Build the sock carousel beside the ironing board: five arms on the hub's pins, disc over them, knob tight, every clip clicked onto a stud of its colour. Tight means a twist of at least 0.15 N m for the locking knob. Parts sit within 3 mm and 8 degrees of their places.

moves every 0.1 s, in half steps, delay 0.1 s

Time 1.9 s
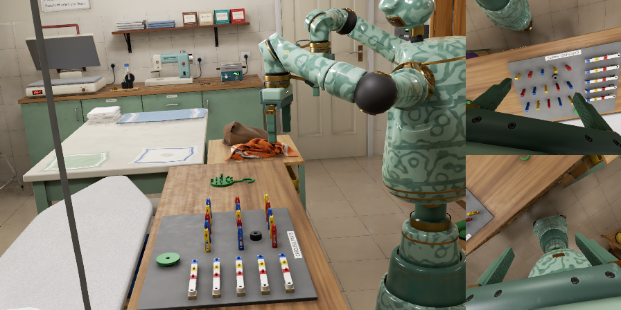C515 R565567683500600500538500592110e598514746 L525578588500600500462500407110e574545539

hold
B501500499
B505502498
B510504496
L497502501 B514505494
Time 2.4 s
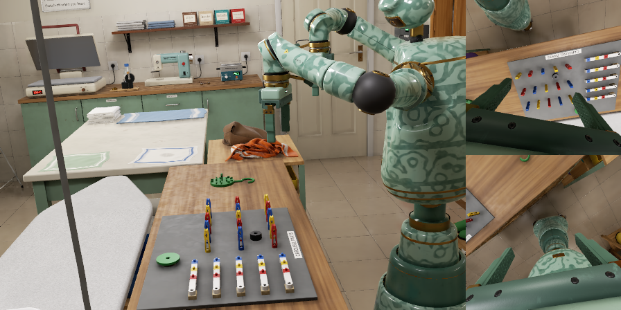C515 R563567683500600500539500592110e596514747 L522578589500600500462500408110e570545539

R497500501 B518506492
B521508490
B524509489
B526509488
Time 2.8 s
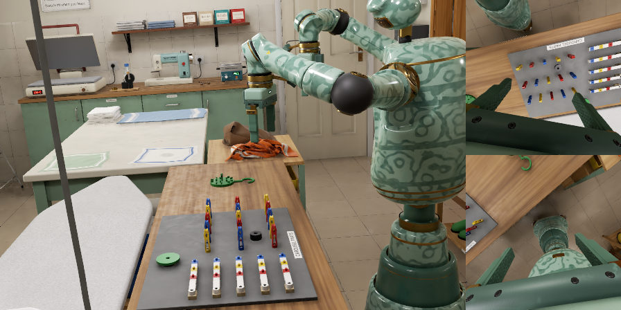C515 R554567686500600500542500591110e590514749 L511578593500600500459500409110e558545542

B528510487
B528510487
L500498500 B527509488
B526509489
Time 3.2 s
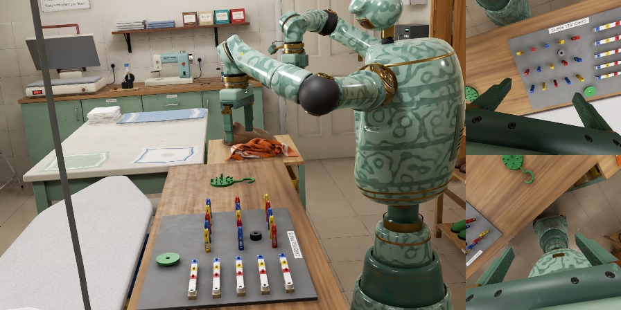C515 R542567691501600500545500589110e580514752 L495579599500600500456500410110e540545546

B524509489
B521508490
B517506492
B513504494
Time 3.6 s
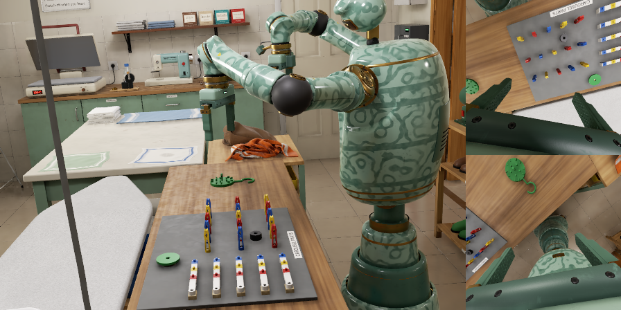C515 R533567694501600500548500588110e573514754 L483579604500600500453500412110e527545550

B508503496
hold
hold
hold
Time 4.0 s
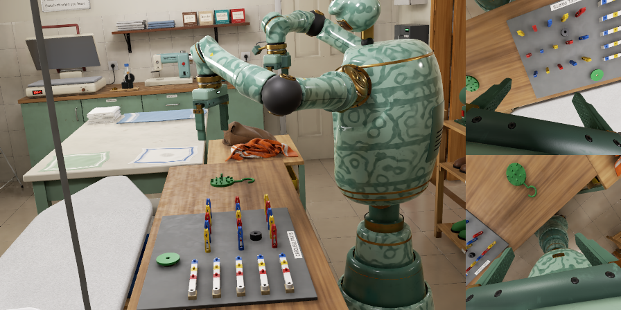C515 R532567695501600500548500588110e572514755 L481578605500600500452500412110e524545551

hold
hold
hold
hold
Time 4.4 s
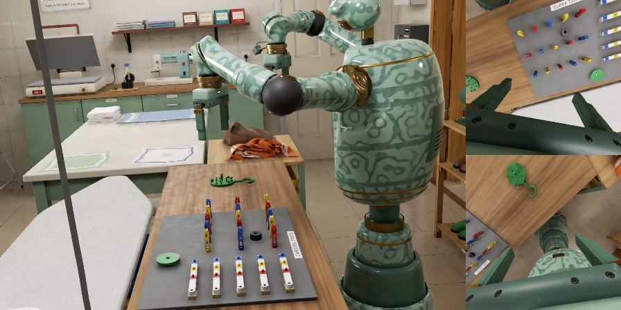C515 R532567695501600500548500588110e572514755 L481578606500600500452500412110e524545551

R507498507 L503504492500502500460
R516500515 L505510482500506500460
R531500530 L507518464500512500460
R543498544 L509526446500518500460
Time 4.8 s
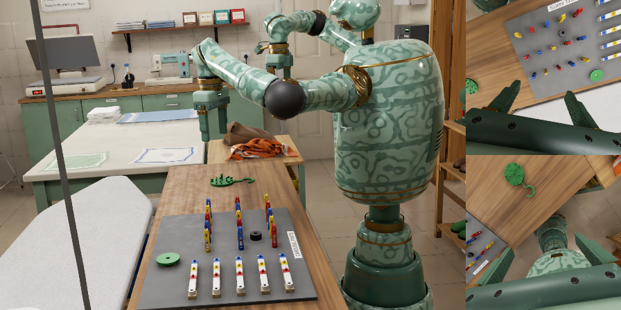C515 R535567698500600500548500588110e575514759 L482581601500600500448500415070e527549549

R554498556 L512536427500526500466e544560469
R561498564 L515544410500532500500e557560468
R566500567 L517548399498534499500e569552466
R567500570 L517552392497534501500e573546471
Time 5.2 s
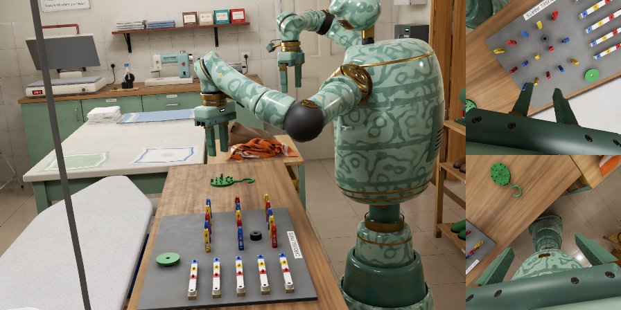C515 R548567712500600499548501588110e587515773 L485590583500600501430501428036e539562542

R564498567 L516552394497534501500e573534476
R563500565 L517552392498536499500e567526481
R556500557 L517552392498536499500e565518485
R546500547 L517552392497536501500e556522491
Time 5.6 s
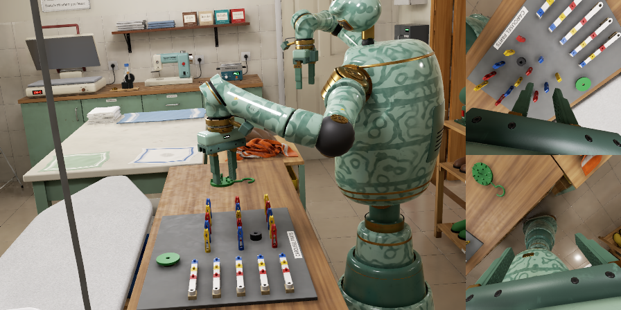C515 R561567726500600499548501588110e604518784 L488601560501600501414501449036e554569538

R532500532 L516554391497536501500e545542500
R519498519 L516556394500536500500e534546506
R509498508 L515560395500536500500e525544509
R503500502 L516562398497534501500
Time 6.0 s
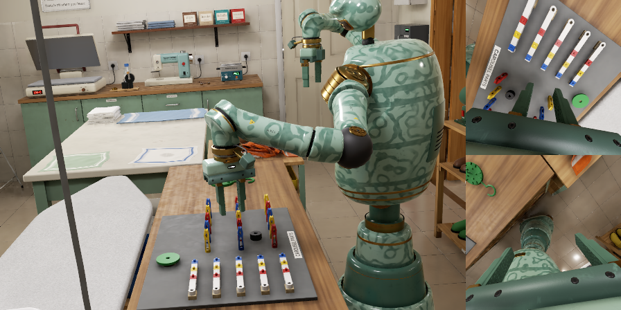C515 R566567731500600499548500588110e610519787 L492614537500600501403501474036e561577539

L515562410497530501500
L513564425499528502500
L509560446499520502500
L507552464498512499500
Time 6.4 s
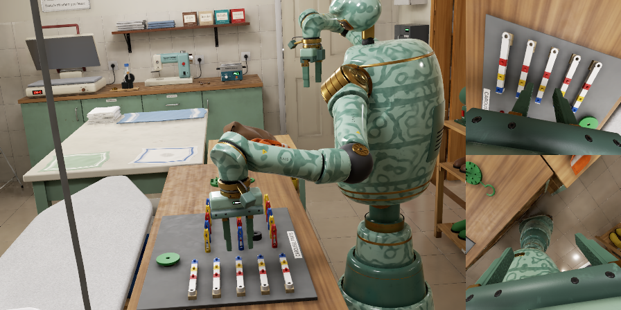C515 R566567731501600500548500588110e610519787 L494627520500600501400500494036e561587543

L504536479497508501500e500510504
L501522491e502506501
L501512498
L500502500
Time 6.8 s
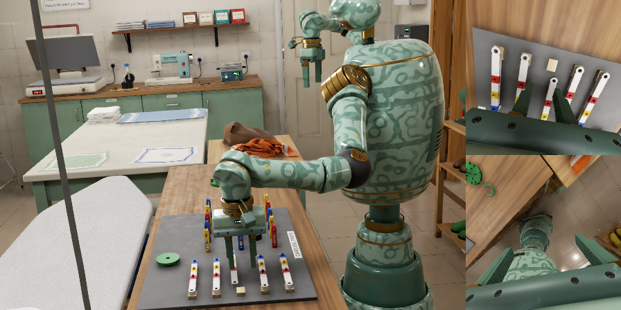C515 R566567731501600500548500588110e610519787 L495633517500600500400500497036e561589544

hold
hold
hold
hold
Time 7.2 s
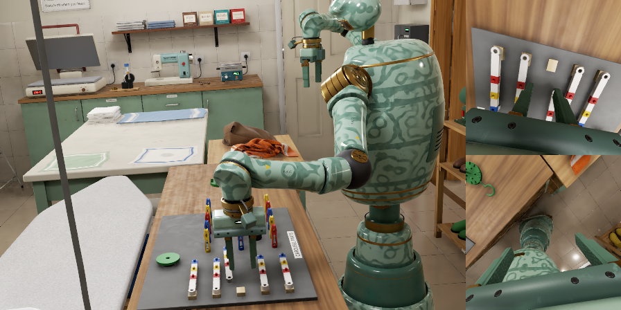C515 R566567731501600500548500588110e610519787 L495633517500600500400500497036e561589544

L496492500500500500497
L488484500
L469482499
L449488498
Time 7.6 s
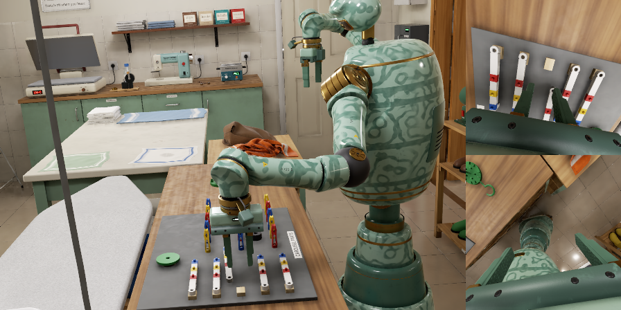C515 R566567731501600500548500588110e610519787 L491630517500600500400500497033e558587543

L442496498e444464497
L447502497e450458496
L464508496e464466496
L482510498e485480497
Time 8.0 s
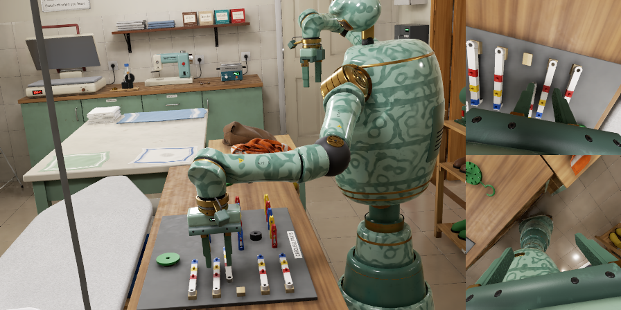C515 R566567731501600500548500588110e610519787 L480631516500600500400500497033e548579543

L496506500
L500502500
hold
hold
L502508501
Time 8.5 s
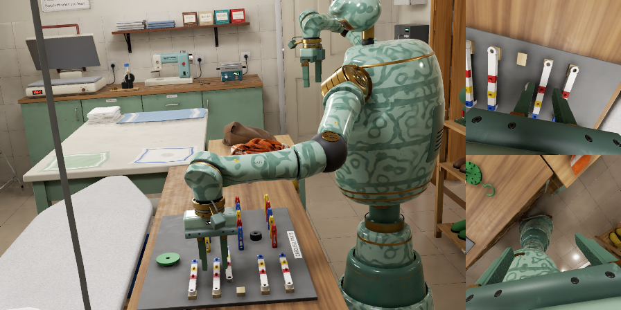C515 R566567731501600500548500588110e610519787 L479632516500600500400500497033e547578542

L501518503
L501532503
L501538503
L500532500500498500500
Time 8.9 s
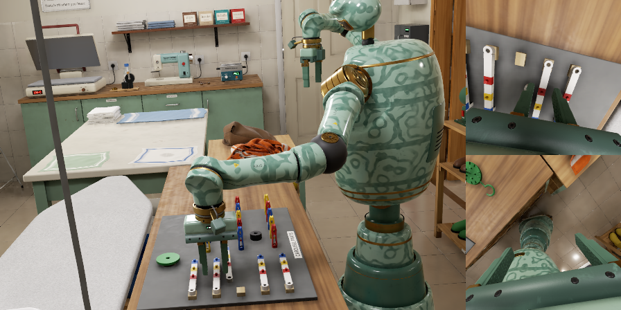C515 R566567731501600500548500588110e610519787 L479637517500600500400500497033e547580543

L500522500
L500510500500500500500
hold
hold
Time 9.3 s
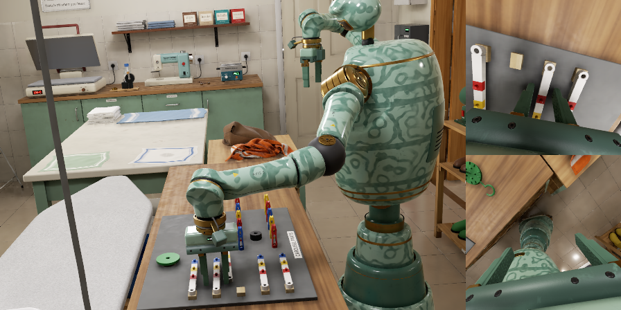C515 R566567731501600500548500588110e610519787 L479641517500600500400500497033e546580544

L502498501500500500467
hold
hold
hold
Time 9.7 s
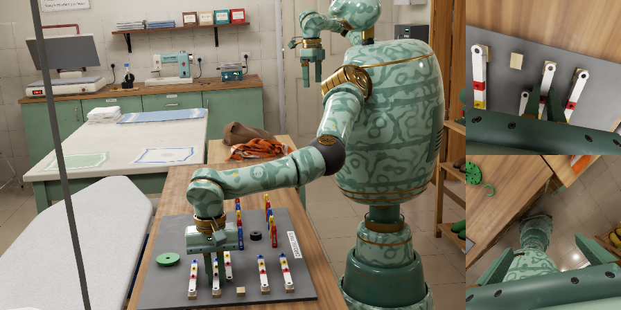C515 R566567731501600500548500588110e610519787 L479641517500600500400500497013e547580543

L500498500
L500490500
L500476500
L502454508500504500500e510492495
L503438521500508500500e514492493
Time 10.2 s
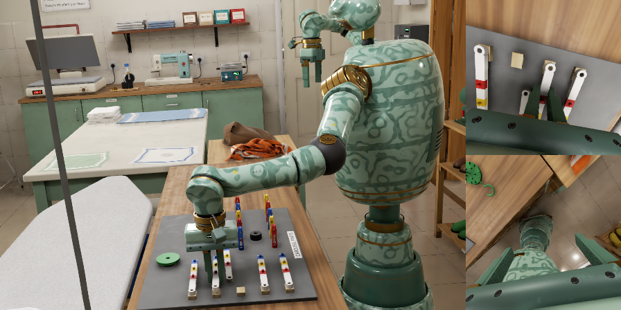C515 R566567731501600500548500588110e610519787 L479637517500600500400500497013e548579543

L504434553500518500500e518492490
L505440584501530498500e523492491
L508456605501538498500e519496493
L508472617501542498500e512496496
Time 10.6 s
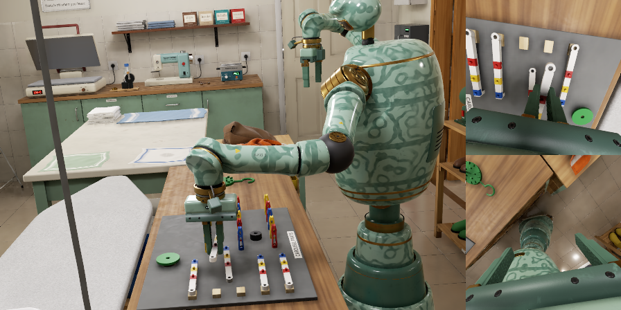C515 R566567731501600500548500588110e610519787 L480624531499600499401500514013e553578541

L508486624503544499500e501496498
L509494625503546499500e494492498
L508496627503546499500e483488501
L508498627503544499500e469480504
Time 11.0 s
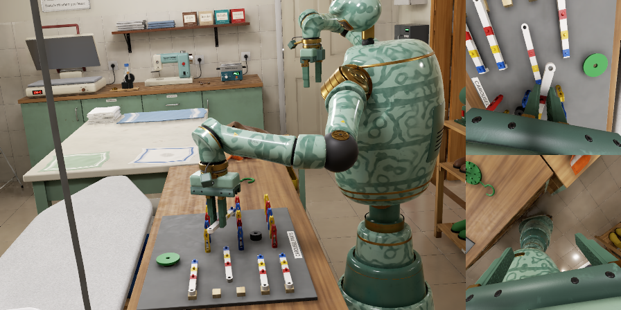C515 R566567731501600500548500588110e610519787 L482622558499600499411500546013e552576541

L508498627503544499500e458454502
L511498626501546498500e446428503
L511498626501546498500e431424515
L508498627503546499500e420432527
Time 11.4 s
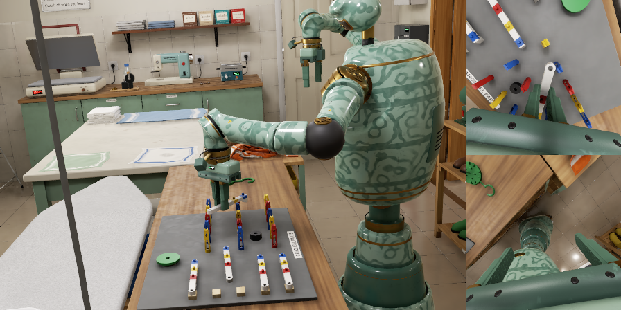C515 R566567731501600500548500588110e610519787 L484622585500600498431501573013e540563542

L507498629503546499500
L511500631503546499500
L510498628503544499500
L508498627503544499500
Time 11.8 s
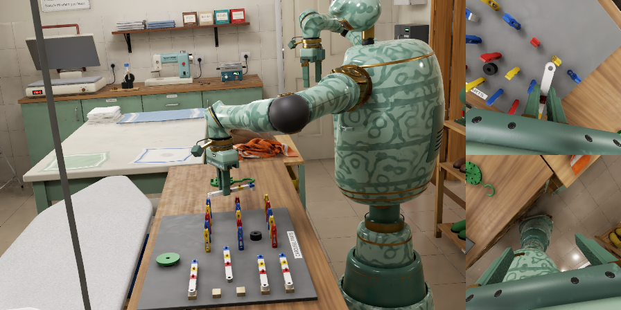C515 R566567731501600500548500588110e610519787 L486622613500600499460501592013e520552554

L510498628502546501500
L509498630502546501500e423468605
L510498628503544499500e433468611
L510500628503544499500
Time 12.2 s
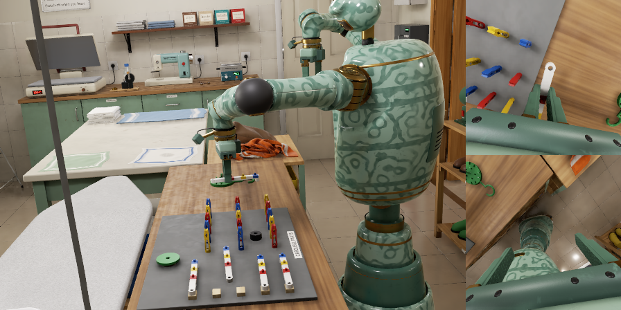C515 R566567731501600500548500588110e610519787 L488622640500600499493501600013e503545576

L510500628502546501500
L510500628502546501500
L510508628503544499500
L509518625503544499500
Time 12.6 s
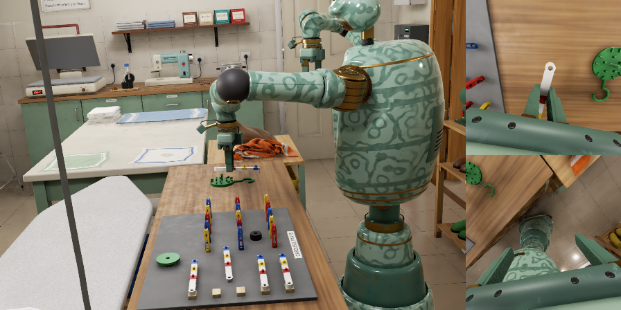C515 R566567731501600500548500588110e610519787 L490622667500600499526501597013e494545602

L508532613502540501500
L508546598502536501500
L507554566502524501500
L504554538502514501500e505534544
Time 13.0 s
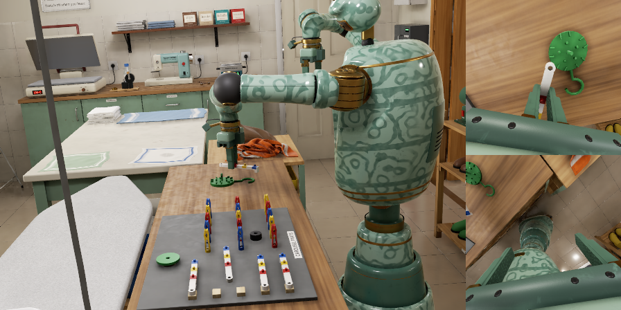C515 R566567731501600500548500588110e610519787 L492630690501600499552500585013e493553623

L501542517
L500526504502502501500
L500512500
L500504500
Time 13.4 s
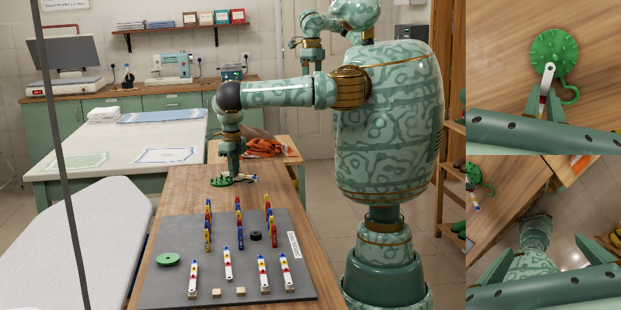C515 R566567731501600500548500588110e610519787 L492638694500600500555500583013e494557626

hold
hold
L504502500
L507504500
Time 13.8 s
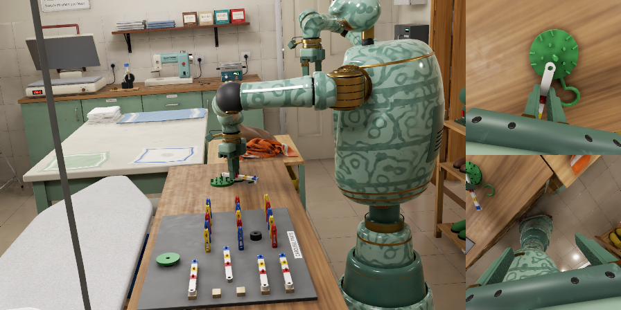C515 R566567731501600500548500588110e610519787 L492639694500600500555500583013e494557626

L510504499
L510504499
L506506499
L502508501
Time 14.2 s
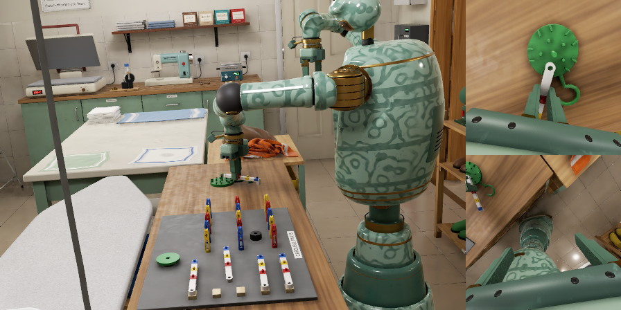C515 R566567731501600500548500588110e610519787 L494640694500600500555500583013e494558626

L500510500
L500512500
L501512498
L501510498
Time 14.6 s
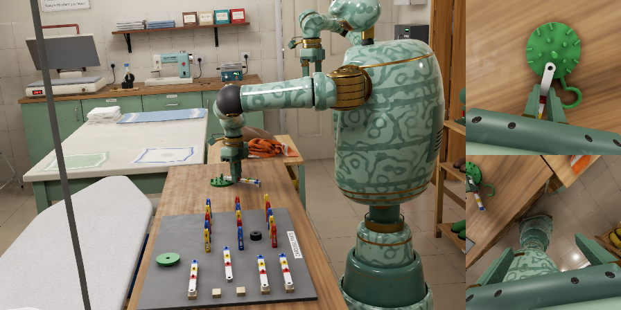C515 R566567731501600500548500588110e610519787 L494643694501600500555500583013e494559627

L500508500
L500506500
L502504501
L502504501
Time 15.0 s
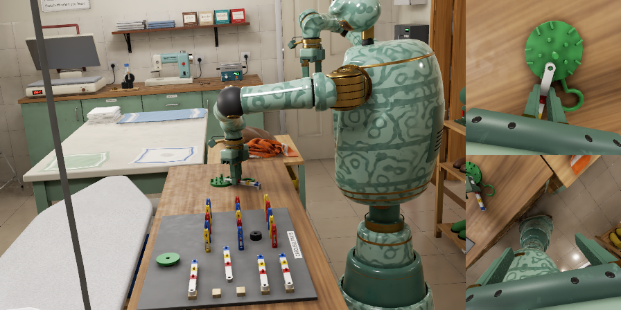C515 R566567731501600500548500588110e610519787 L494644694501600500555500583013e494560627

hold
L501504498
hold
hold
L501504498499500502523
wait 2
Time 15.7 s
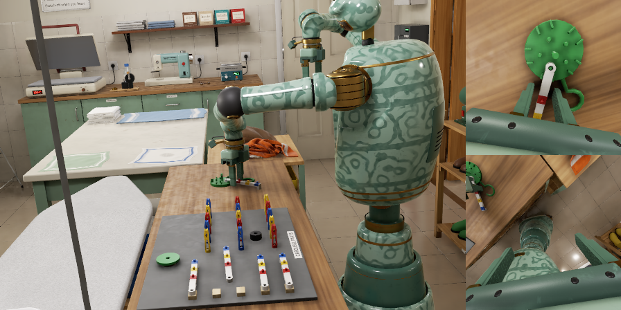C515 R566567731501600500548500588110e610519787 L494645694500600499555500583036e494561627

hold
hold
L500488500
L500476500
L500454496
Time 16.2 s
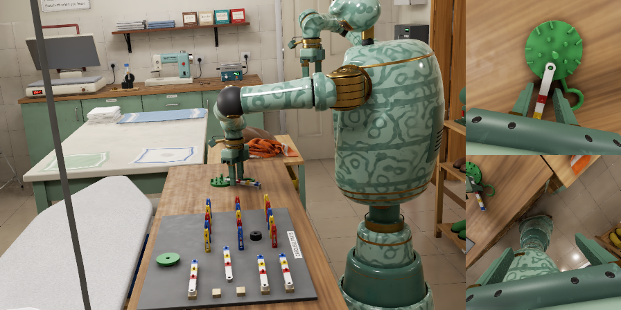C515 R566567731501600500548500588110e610519787 L494642694500600500555500583036e494559627

L498436484500496500500
L494424458501484498500
L490426427501474498500e496440419
L484442399500466500500
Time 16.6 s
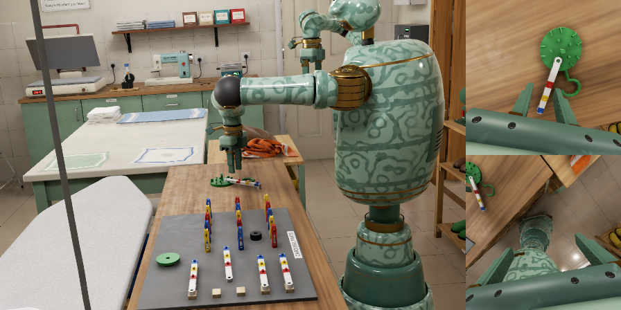C515 R566567731501600499548500588110e610519787 L492627685500600501546499589036e493549616

L482462384500460500500
L482480377498456499500
L481492375498456499500
L480498373498456499500
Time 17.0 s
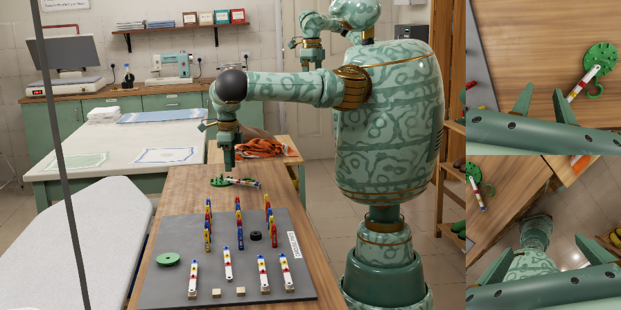C515 R566567731501600499548500588110e610519787 L488622659499600501516499599036e497544590

L481500371498456499500
L483502372498454499500e553508392
L482502374498454499500
L481502371498454499500
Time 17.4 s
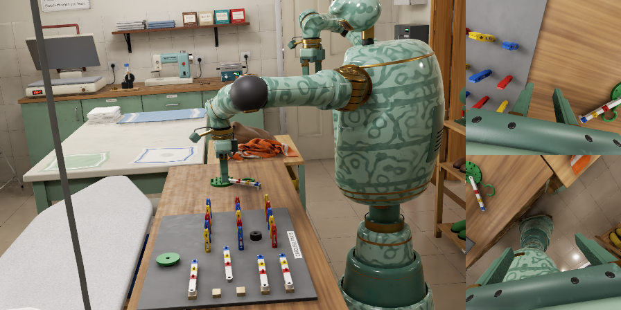C515 R566567731501600499548500588110e610519787 L484622632500600501482499598036e509547566

L483502372498456499500
L483502372498456499500
L483500372498456499500
L483502372497454498500
